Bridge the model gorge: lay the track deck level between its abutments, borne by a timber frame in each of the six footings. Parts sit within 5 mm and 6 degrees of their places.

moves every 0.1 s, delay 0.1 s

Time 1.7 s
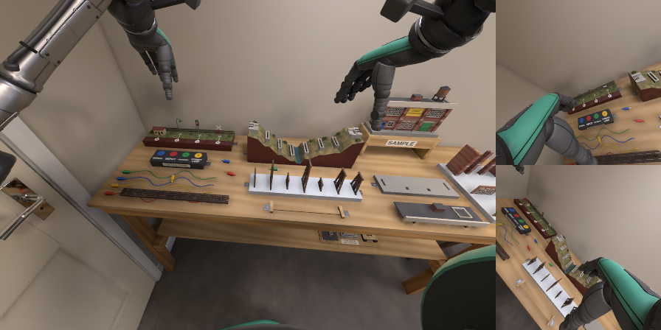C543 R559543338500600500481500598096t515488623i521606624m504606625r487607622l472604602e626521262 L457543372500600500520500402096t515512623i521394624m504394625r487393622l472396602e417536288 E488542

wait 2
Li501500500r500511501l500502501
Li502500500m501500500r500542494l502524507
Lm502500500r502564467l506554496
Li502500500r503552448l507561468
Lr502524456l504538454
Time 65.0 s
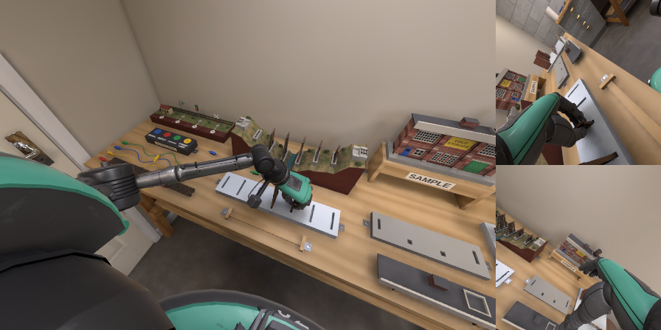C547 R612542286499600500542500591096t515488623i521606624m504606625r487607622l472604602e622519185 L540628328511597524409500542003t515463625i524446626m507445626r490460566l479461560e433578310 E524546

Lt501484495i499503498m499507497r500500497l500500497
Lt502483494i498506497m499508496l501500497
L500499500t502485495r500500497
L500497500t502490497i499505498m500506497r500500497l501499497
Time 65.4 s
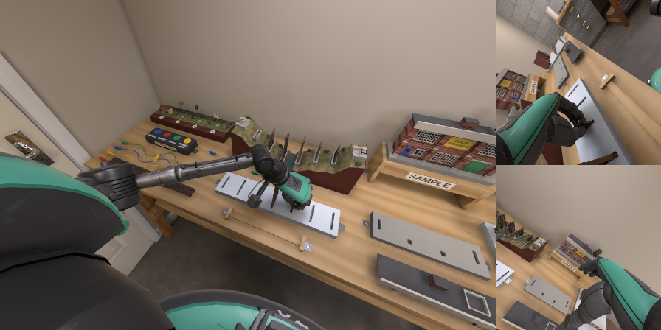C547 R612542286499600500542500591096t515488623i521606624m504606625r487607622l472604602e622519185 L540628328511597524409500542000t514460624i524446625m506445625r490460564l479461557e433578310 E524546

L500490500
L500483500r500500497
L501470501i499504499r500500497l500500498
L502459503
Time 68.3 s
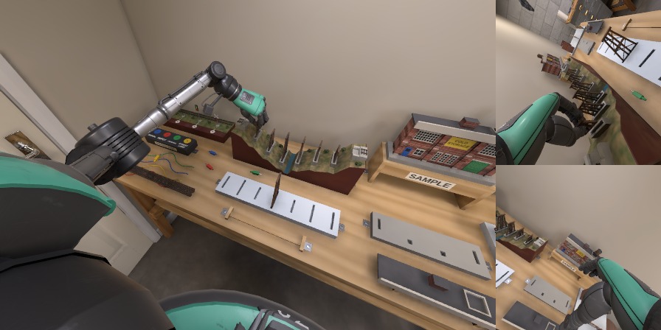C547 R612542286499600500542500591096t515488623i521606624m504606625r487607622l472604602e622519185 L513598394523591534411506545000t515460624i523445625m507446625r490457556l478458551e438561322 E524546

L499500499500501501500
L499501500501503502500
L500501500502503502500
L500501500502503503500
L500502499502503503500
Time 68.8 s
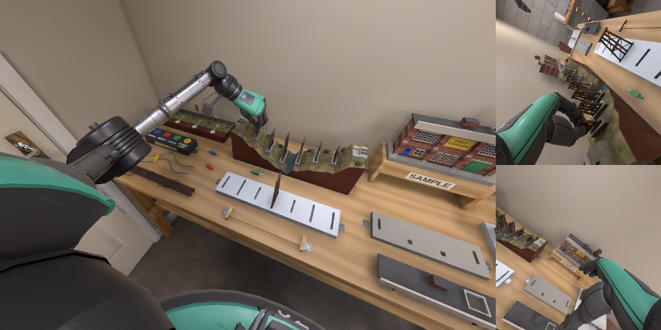C547 R612542286499600500542500591096t515488623i521606624m504606625r487607622l472604602e622519185 L513599394522591535412503548000t515460624i523445625m507446625r490457556l478458551e439560322 E524546

L500502499
L500503500
L500504500
L500505499
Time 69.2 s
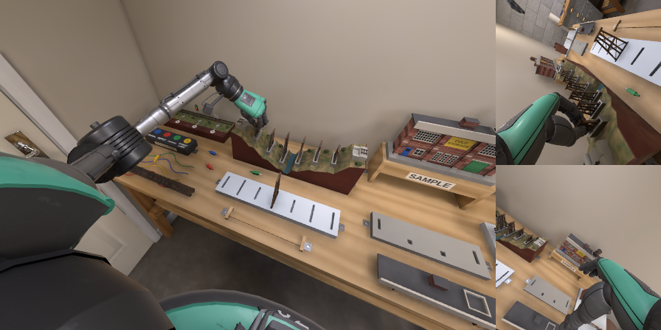C547 R612542286499600500542500591096t515488623i521606624m504606625r487607622l472604602e622519185 L513600394521591536413500550000t515460624i523445625m507446625r490457556l478458551e439560322 E524546

L499505498
L499504498499500500500
L500504500496500501500
L501505502495500502500
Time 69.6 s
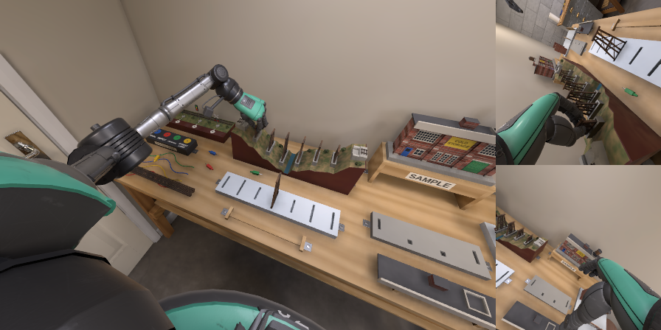C547 R612542286499600500542500591096t515488623i521606624m504606625r487607622l472604602e622519185 L512602393521591535413500550000t515460624i523445625m507446625r490457556l478458551e439561322 E524546

L502505503494500503500
L502504504493500504500
L502504504493500503500m499508496
L501503502496500502500
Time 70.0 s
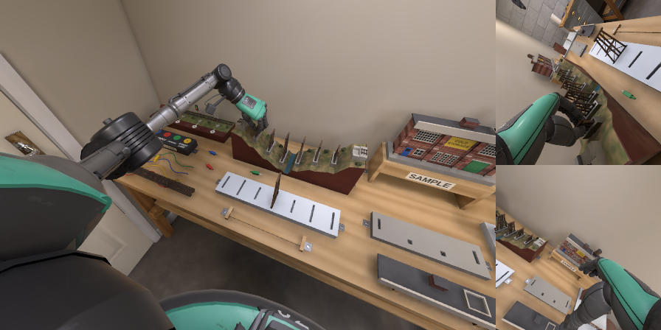C547 R612542286499600500542500591096t515488623i521606624m504606625r487607622l472604602e622519185 L513604394517595527413501550000t515460624i523445625m507446625r490457556l478458551e446558324 E524546

L500502500
hold
hold
hold
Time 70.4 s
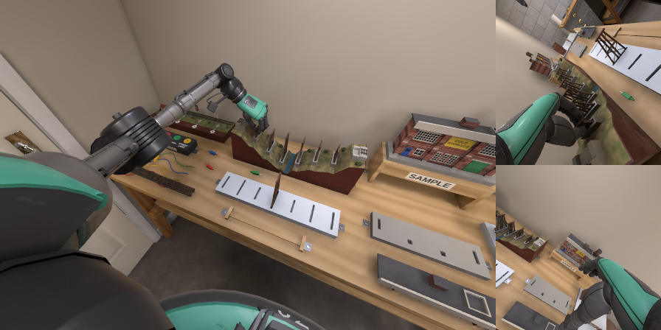C547 R612542286499600500542500591096t515488623i521606624m504606625r487607622l472604602e622519185 L513605395515596524413502550000t515460624i523445625m507446625r490457556l478458551e450557325 E524546

hold
L500499500t501491497i499504499m499505498
Lt500499500i500501500m500501500
L500498500t500501500i500499500m500499500
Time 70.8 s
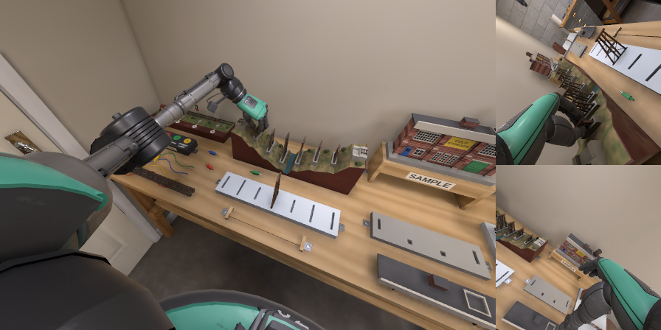C547 R612542286499600500542500591096t515488623i521606624m504606625r487607622l472604602e622519185 L513605395515596524413501550000t515460624i523445625m507446625r490457556l478458551e450557325 E524546

L500497500t500501500i500499500m500499500
L499492499t500502499i500498499m500498499
L498487496499499500500t500499500i500501500m500501500
L494480492499497500500t500503500i500496500m500496500e480497498
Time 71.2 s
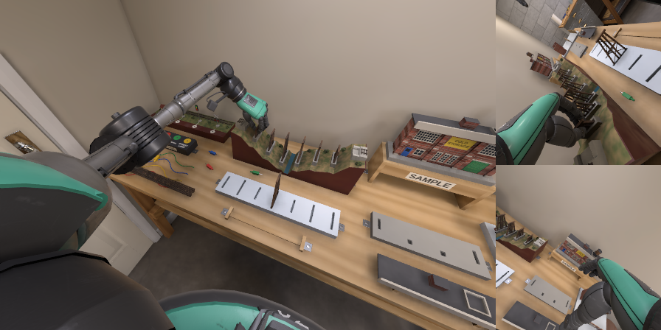C547 R612542286499600500542500591096t515488623i521606624m504606625r487607622l472604602e622519185 L513604395515596524413501550004t515463624i523444625m507445625r490457556l478458551e449557325 E524546

L488476487499494500500t500509500i500490500m500490500r500502504l500502504e468499495
L479479479497486499500t500514500i500485500m500485500l500501503e451505487
L472487471495478499500t500518500i500482500m499482500r500502507l501502506e439507478
L467493467495474498500t500515500i500486500m499485500r500500504
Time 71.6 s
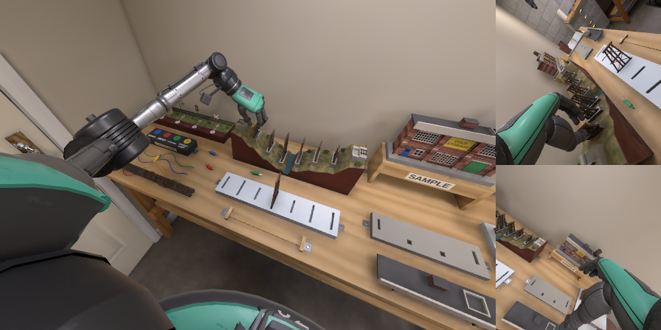C547 R612542286499600500542500591096t515488623i521606624m504606625r487607622l472604602e621519185 L508595389513596523408503540020t515470624i524435625m507436625r490458559l478460553e435557323 E524546

L466496467495473498500t500510500r500500504l500500503
L465498470494473498500r500500502l500500502
L465498474494474498500r500500502l500500502
L461499477494475499500
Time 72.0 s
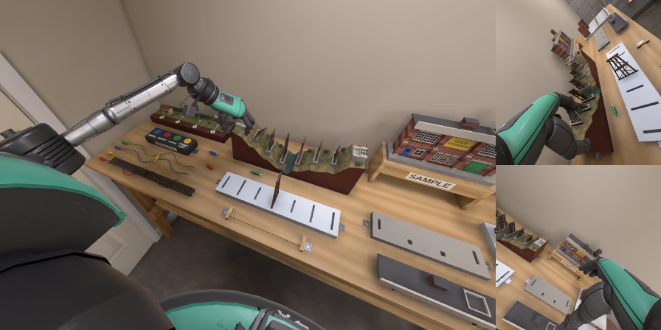C547 R612542286499600500542500591096t515488623i521606624m504606625r487607622l472604602e622519185 L493593376506598520400506501049t515485625i524421625m506421625r490459564l478460558e409555310 E524546

L456500481494477499500r500501501
L450500487495478499500r500501501
L446501492496480499500
L444501496496481499500r500500501
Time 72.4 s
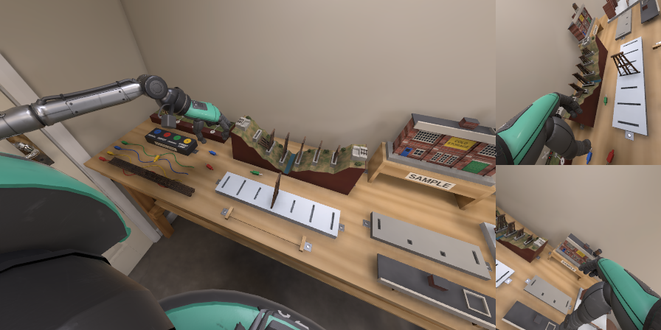C547 R612542286499600500542500591096t515488623i521606624m504606625r487607622l472604602e622519185 L474593368502599514406507465050t515486625i524421625m506421625r490460565l478461559e392537295 E524546

L444501499496481499500e492457474
L444501500496481499500
L444501501496481499500
L443502501496482500500
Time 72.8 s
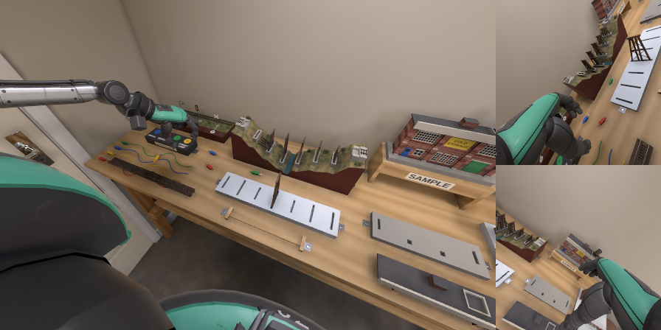C547 R612542286499600500542500591096t515488623i521606624m504606625r487607622l472604602e622519185 L450594367500600509420506440050t515486625i524421625m506421625r490460566l478461559e387518284 E524546

L444502500496482500500
L444504500496481499500
L446509500496480499500
L453521500497483500500
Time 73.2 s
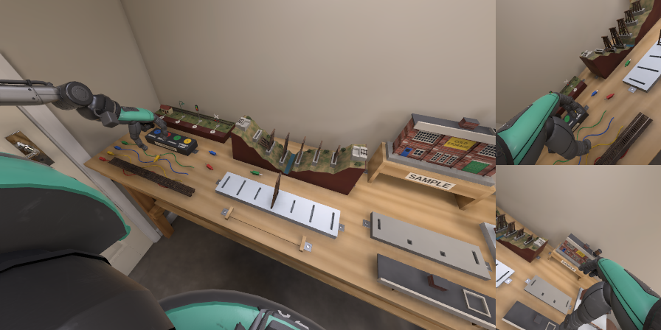C547 R612542286499600500542500591096t515488623i521606624m504606625r487607622l472604602e622519185 L426595367500600503440503420050t515486625i524421625m506421625r490460566l478461559e386511276 E524546

L462533500497487500500
L476545500498493500500
L488551501
L496548500
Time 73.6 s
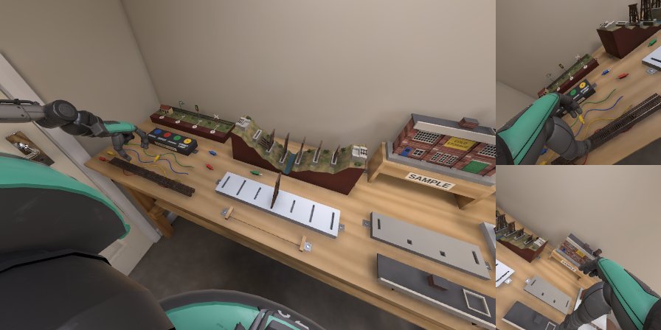C547 R612542286499600500542500591096t515488623i521606624m504606625r487607622l472604602e622519185 L409608367501600499457499410050t515486625i524421625m506421625r490460566l478461559e386514277 E524546

L499540500
L500527499
L501515499
L500505500
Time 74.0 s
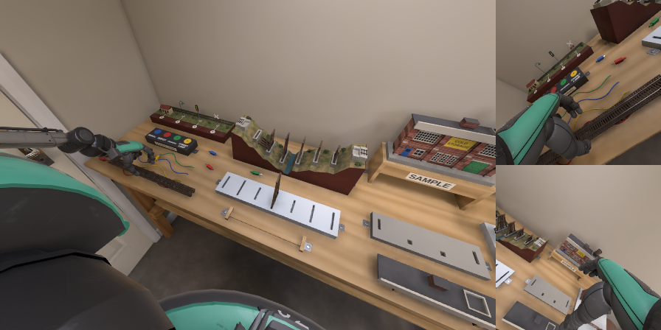C547 R612542286499600500542500591096t515488623i521606624m504606625r487607622l472604602e622519185 L408625367500600499457499410050t515486625i524421625m506421625r490460566l478461559e386524282 E524546

L501501500
hold
hold
hold
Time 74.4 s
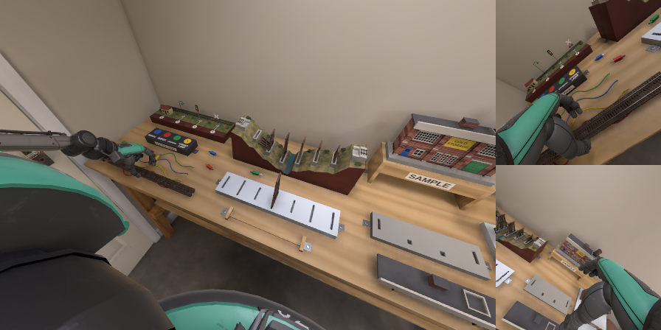C547 R612542286499600500542500591096t515488623i521606624m504606625r487607622l472604602e622519185 L409627367500600499457499410050t515486625i524421625m506421625r490460566l478461559e386525283 E524546

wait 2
L500505500500499501500
L499511500
L499516500499499501500
L500518500t500497500i500502500m500503500
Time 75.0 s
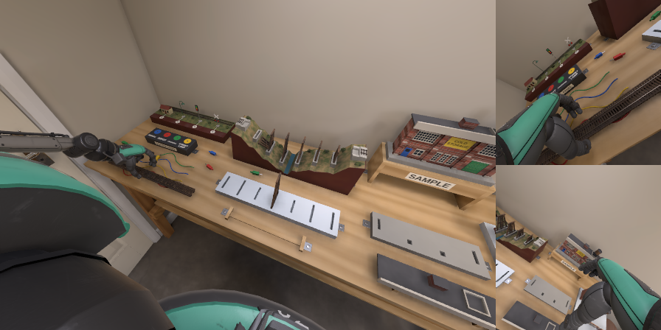C547 R612542286499600500542500591096t515488623i521606624m504606625r487607622l472604602e622519185 L408629367499600499457499410050t515486625i524421625m506421625r490460566l478461559e386526284 E524546

L500515500i500501500m500501500
L500508500t501492499i500503500m500503499r500500498l501500499
L500503500t500499500i500500501m500501500r499500500l501500500
Lt500496500i500502500m500503500r500500499
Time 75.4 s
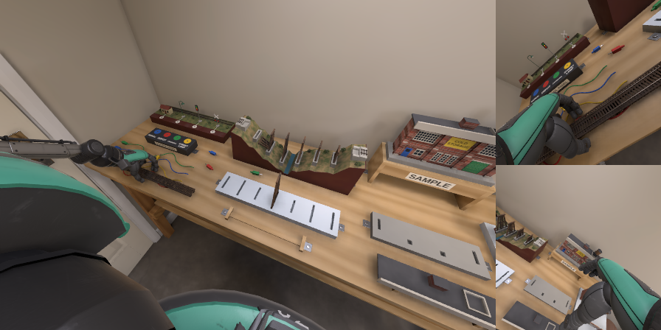C547 R612542286499600500542500591096t515488623i521606624m504606625r487607622l472604602e622519185 L408635367499600498458498409045t515482624i524422625m506423625r490460566l479461559e387529286 E524546

Lt500502500m500501500r500500501
Lt500498500i500503500m500502500
Lt500496500i500508500m500505500
Li500505500m500504500
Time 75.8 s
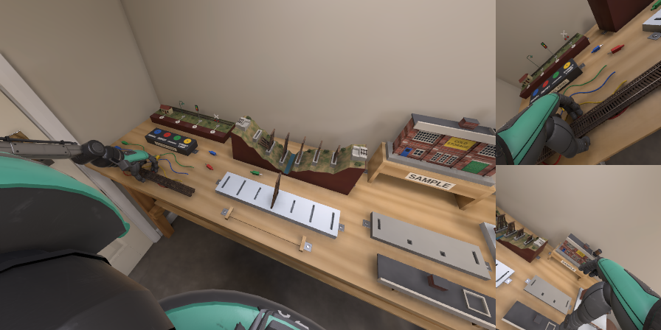C547 R612542286499600500542500591096t515488623i521606624m504606625r487607622l472604602e622519185 L408635367499600498458498409040t515480624i524425625m506425625r490460566l479461559e387530286 E524546

Lt500496500i500505500m500504500
Lt500496500i500504500m500504500
Lt500501500i500501500m500504500
Lt500498500i500501500m500501500
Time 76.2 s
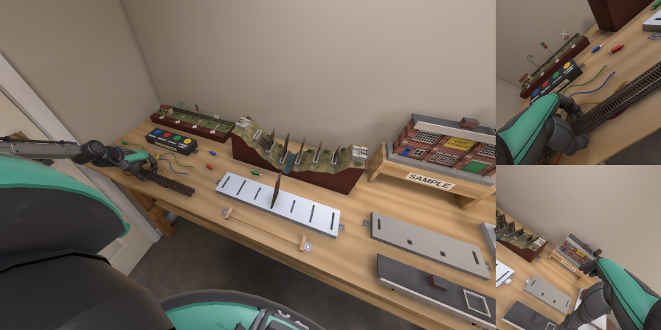C547 R612542286499600500542500591096t515488623i521606624m504606625r487607622l472604602e622519185 L408635367499600498458498409032t515477625i524430626m506430625r490460566l479461559e387529286 E524546

Lt500493498i500503499m500501499r500500499l500500499
Lt501487498i499505499m500502499r500500497l500500497
Lm500503499
Lt501489498i499507499m500505499r500500497
L500499500r500500497l501499498
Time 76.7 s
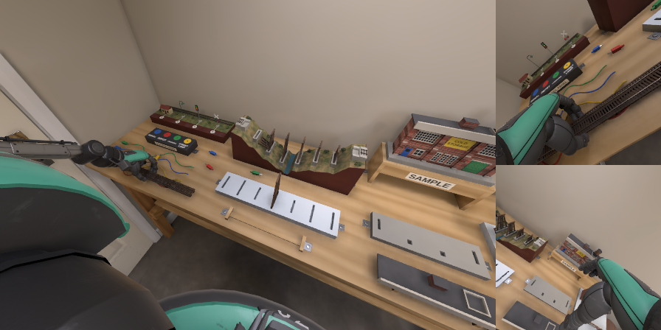C547 R612542286499600500542500591096t515488623i521606624m504606625r487607622l472604602e622519185 L408635367499600498458498409030t515475625i523430626m506430625r490460563l479461557e387529286 E524546

L500497500l501499498
L500493500r500500497l500499498
L500488500
L500483500r500499497l500500498
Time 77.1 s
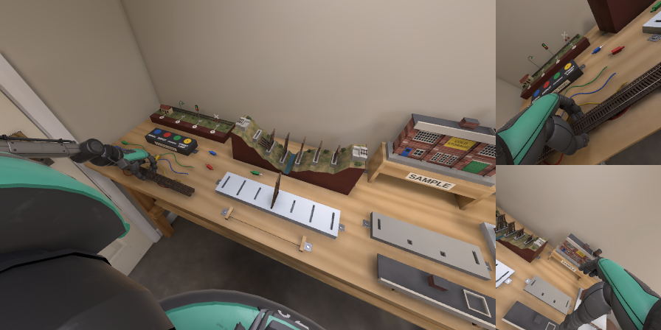C547 R612542286499600500542500591096t515488623i521606624m504606625r487607622l472604602e622519185 L408633367499600498458498409030t515475625i523431626m507430625r490460560l479459554e387529286 E524546

L500480499
L500482499r500499498l500499498
L500488500
L500494501r499499498
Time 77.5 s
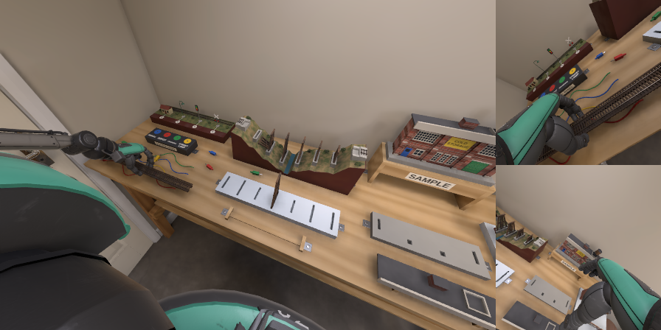C547 R612542286499600500542500591096t515488623i521606624m504606625r487607622l472604602e622519185 L408626367499600498458498409030t515475625i523431626m507430625r490459558l478459552e386524283 E524546

hold
hold
hold
hold
L502492499501500499500
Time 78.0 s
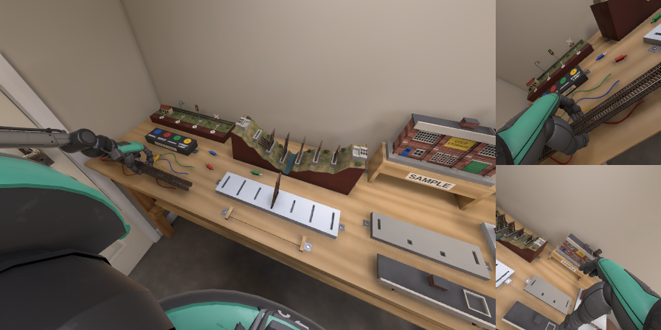C547 R612542286499600500542500591096t515488623i521606624m504606625r487607622l472604602e622519185 L408625367499600498458498409030t515475625i523431626m507430625r490458556l478458552e386523283 E524546

L507485500502500498500
L520478502502499498500
L535475503e509474509
L545477504e513472516
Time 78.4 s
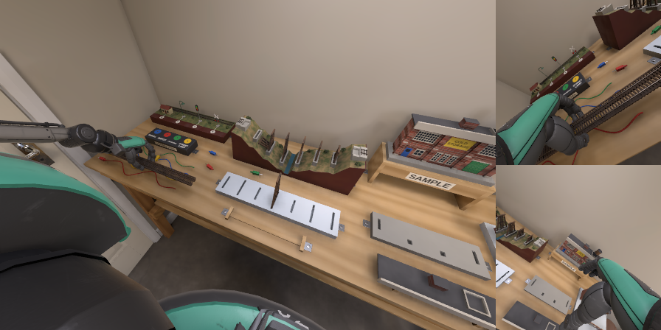C547 R612542286499600500542500591096t515488623i521606624m504606625r487607622l472604602e622519185 L414618368501600501459501409030t515475625i523431626m507430625r490458556l478458552e386520282 E524546

L552483504e515479520
L555485506e510492516
L556486505
L554484506
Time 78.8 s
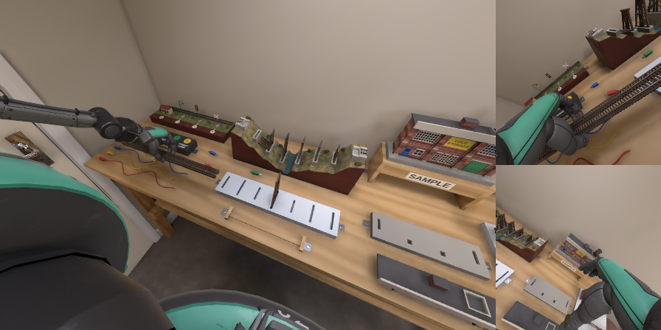C547 R612542286499600500542500591096t515488623i521606624m504606625r487607622l472604602e621519185 L436611369500600500458500409030t515475625i523431626m507430625r490458556l478458552e391511288 E524546

L553483506
L554484506
L554485506
L552485506
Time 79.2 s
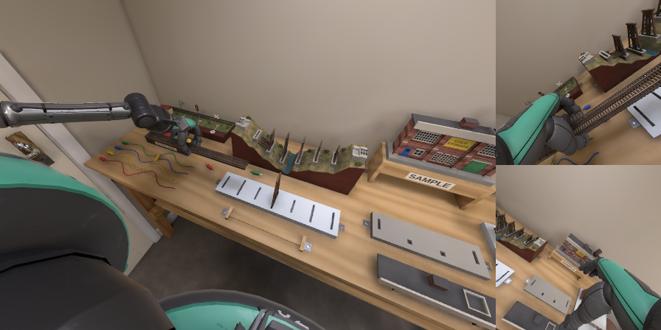C547 R612542286499600500542500591096t515488623i521606624m504606625r487607622l472604602e622519185 L459604372501600501459501409030t515475625i523431626m507430625r490458556l478458552e390527292 E524546

L552485506
L554485505
L556485505
L556485505
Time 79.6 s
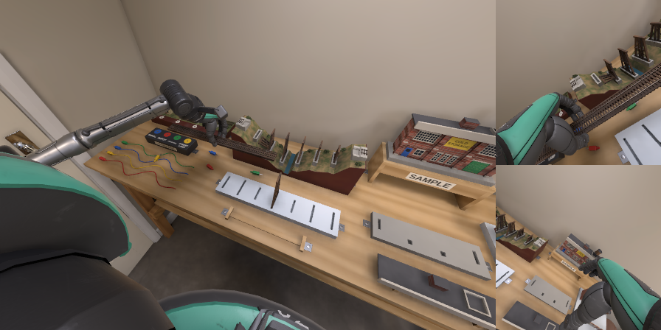C547 R612542286499600500542500591096t515488623i521606624m504606625r487607622l472604602e622519185 L482598374501600501459501409030t515475625i523431626m507430625r490458556l478458552e401559300 E524546

L555485504
L555485504
L554485505
L554485505
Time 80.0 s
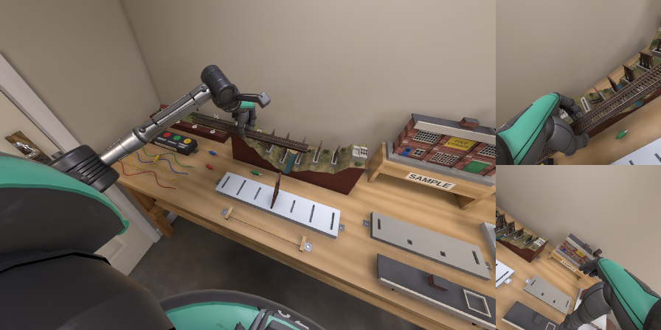C547 R612542286499600500542500591096t515488623i521606624m504606625r487607622l472604602e622519185 L506591376501600501458501409030t515475625i523431626m507430625r490458556l478458552e422569311 E524546

L554485505
L555485505
L554487505
L550494505
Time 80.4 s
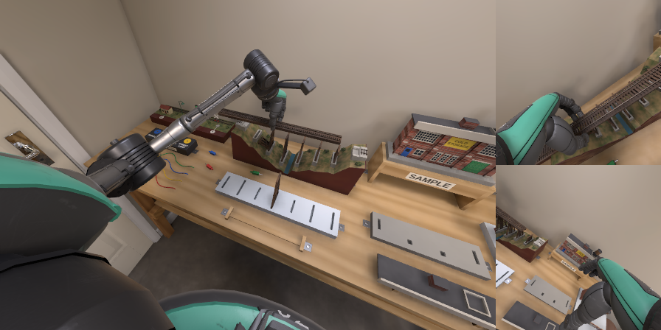C547 R612542286499600500542500591096t515488623i521606624m504606625r487607622l472604602e622519185 L529585378501600501458501409030t515475625i523431626m507430625r490458556l478458552e445569319 E524546

L544503504
L531514503501500501500e526495501
L517523502502500503500
L506520501502500503500
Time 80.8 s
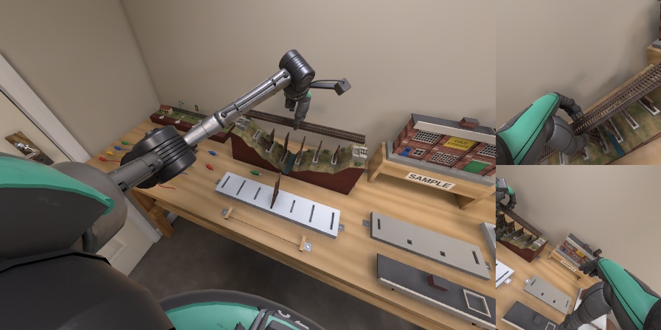C547 R612542286499600500542500591096t515488623i521606624m504606625r487607622l472604602e621519185 L546588379499600502458501409030t515475625i523431626m507430625r490458556l478458552e461565321 E524546

L501514500
hold
L499502500
hold
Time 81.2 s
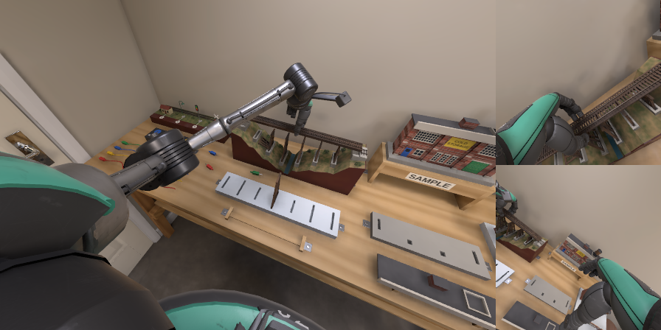C547 R612542286499600500542500591096t515488623i521606624m504606625r487607622l472604602e622519185 L547593379497600503458501409030t515475625i523431626m507430625r490458556l478458552e463566320 E524546

hold
hold
hold
hold
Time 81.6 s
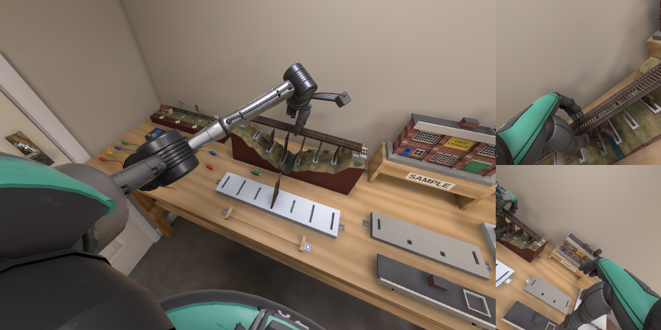C547 R612542286499600500542500591096t515488623i521606624m504606625r487607622l472604602e622519185 L547593379497600503458501409030t515475625i523431626m507430625r490458556l478458552e463567320 E524546

L499501502501500501500
L499502503
L499504502500500501500
L500506501
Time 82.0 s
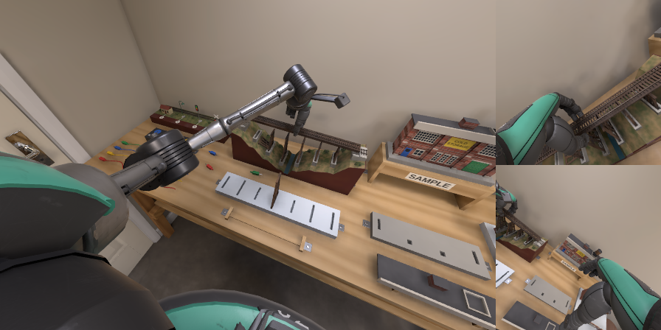C547 R612542286499600500542500591096t515488623i521606624m504606625r487607622l472604602e622519185 L546594380496600504458502409030t515475625i523431626m507430625r490458556l478458552e463567320 E524546

L500507500
L500506500
L499505500
L499504500
